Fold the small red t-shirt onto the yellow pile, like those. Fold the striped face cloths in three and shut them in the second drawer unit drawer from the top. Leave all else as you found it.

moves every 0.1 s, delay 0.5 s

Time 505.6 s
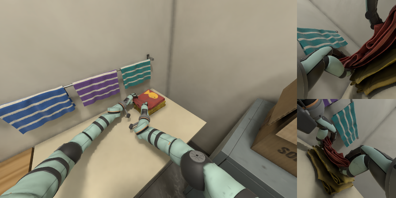C539 R490622371508564576508423564022t513524604i518559605m504559606e530584270 L470621396541564565466577446023t513477604i518441605m503441605e416600289 E514526

Rt499490501
hold
hold
Lt500505501
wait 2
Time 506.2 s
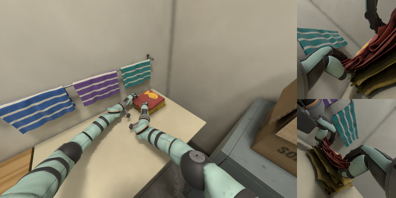C539 R490622371508564576508423564026t513520604i518559605m504559606e530584270 L470621396541564565466577446027t513481604i518441605m503441605e416600289 E514526

R500499495t498490501 L498500496
R497499492 L495500493
R494499489 L492500490
R492500486 L491500487t499506501
R491500485e502501500 L490499485500500501500
R491500485t501490502e500498501 L490499485
R491499485t501492501 L490499486
R491496485t501504500 L491497486t500504501
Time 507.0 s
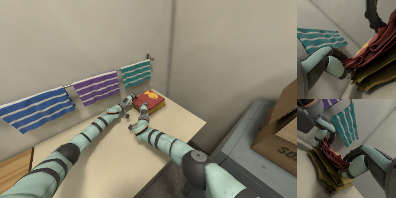C539 R488621369508564576508423564026t512520604i518559605m504559606e531585271 L469621394541564565466577446026t513480604i518441605m503441605e414601288 E514526

R493495484t501508499 L492495485t501497500
R494494484t501507499e503500501 L492495484
R495493485500498500500e506496504 L492493485501499500500t500496499
R496492485500497500500t500502500e509497504 L493492486500498500500
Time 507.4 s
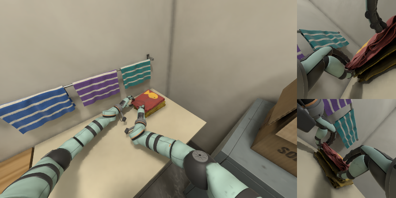C539 R484622364508564576507423564035t512512605i518559605m504559606e533586271 L464622388541565565465576446029t512483605i518441605m503441605e407601283 E514526

R497491485500498500500e511499504 L493490487500497500500
R499489486500498500500e511500504 L494489488500497500500
R500487487500497500500e511496505 L494487489500498500500
R501487488e510491506 L495486489501498500500
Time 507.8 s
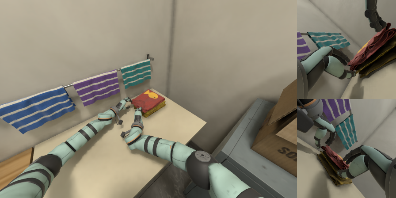C539 R480620357507564576507423564028t513519605i518559605m504559606e537586272 L460620381540564565466577446028t513482605i518441605m503441605e400601276 E514526

R501490490500498500500e507493505 L496489491
R501492493 L498492494500499500500
L499495497
R501497498
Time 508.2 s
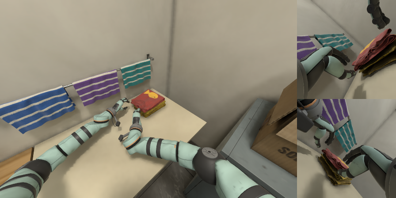C539 R479616351504564576504424564027t513520605i518559605m504559606e543585273 L456616376537564567468576444027t512480604i518441605m503441605e394599272 E514526

hold
hold
hold
hold
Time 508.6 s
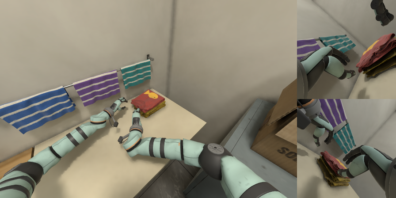C539 R479613348503565576503424564027t513520605i518559605m504559606e546584275 L455613374536564568469577444027t512480604i518441605m503441605e391597271 E514526

R500499499
R500500500 L500498500
R500499500
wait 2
E499500
E488499
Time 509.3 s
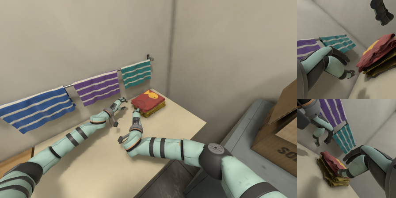C539 R479613348503564576503424564027t513520605i518559605m504559606e545584275 L455613374536564568469577444027t512480604i518441605m503441605e391597271 E514526

E466498
E437496
E408495
E381493
E360492
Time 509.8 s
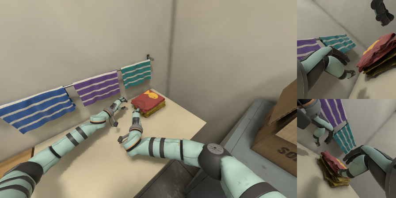C539 R478613348503564576503424564027t513520605i518559605m504559606e545584275 L454613374536564568469577444027t512480604i518441605m503441605e391597270 E514526

E346491
E338491
E338491
E345491
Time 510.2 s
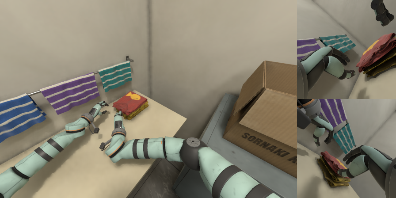C539 R445613337482565574485424563027t513520605i518559605m504559606e530584285 L415613355516564575486577437027t512480604i518441605m503441605e383597238 E498525

E359492
E379493
E405495
E435496
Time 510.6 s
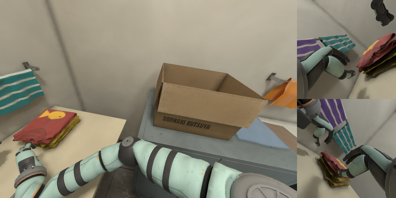C533 R388616279440564547449424540027t513520605i518559605m504559606e487586290 L353616275466564569527577442027t512480604i518441605m503441605e400600163 E459523

hold
hold
hold
hold
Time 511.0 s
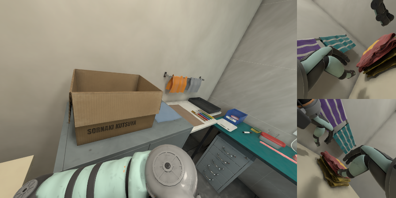C523 R379619204424564504436424504027t513520605i518559605m504559606e453590270 L353619181433564537556577468027t512480604i518441605m503441605e456603116 E424521

hold
hold
hold
E504500
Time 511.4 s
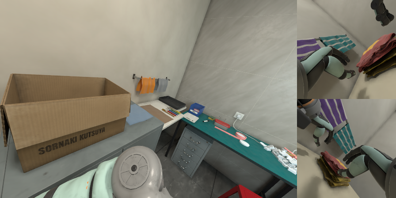C521 R385621184424565491436424492027t513520605i518559605m504559606e446591261 L363621156428564525561577478027t512480604i518441605m503441605e475605110 E414520

E520501
E546502
E577503
E607503
E631504
E648505
E656505
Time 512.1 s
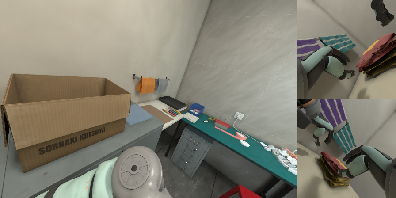C521 R383620189424565494436424495027t513520605i518559605m504559606e448591264 L360620162429564528560577476027t512480604i518441605m503441605e470604111 E417520

E655505
E645505
E627504
E601503
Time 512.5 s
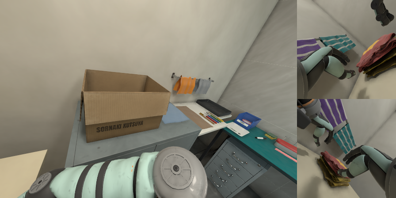C528 R379617248430565530441424526027t513520605i518559605m504559606e471588284 L346617235450564558541577451027t512480604i518441605m503441605e420601139 E444521

E570502
hold
hold
hold
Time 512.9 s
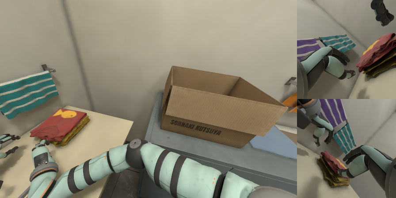C535 R418615319463565567469424557027t513520605i518559605m504559606e513585290 L384615328496564576502577436027t512480604i518441605m503441605e383599207 E482522

hold
hold
hold
hold
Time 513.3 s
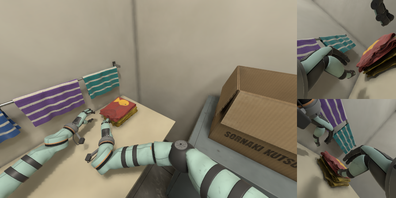C537 R449614339484565575487424563027t513520605i518559605m504559606e531585284 L419614358518564574484577438027t512480604i518441605m503441605e383598242 E499523

B500500502
B501498510
B502495522
B502492534
B503490546
B504488556
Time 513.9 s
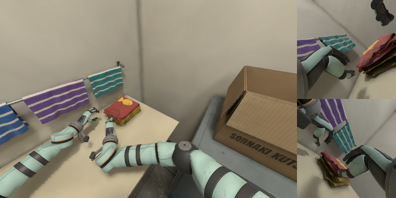C537 R450614339485565575487424563027t513520605i518559605m504559606e532585284 L420614359519564574483577438027t512480604i518441605m503441605e383598243 E500523

B505486564
B505485570
B506484574
B506484575
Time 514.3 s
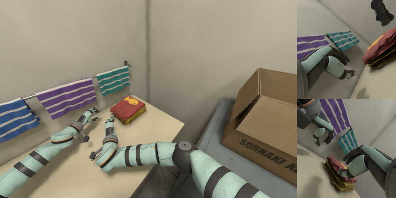C537 R450614339485564575487424563027t513520605i518559605m504559606e532585284 L420614359519564574483577438027t512480604i518441605m503441605e383598243 E500523

B505484573
B505485569
B505486563
B504488555
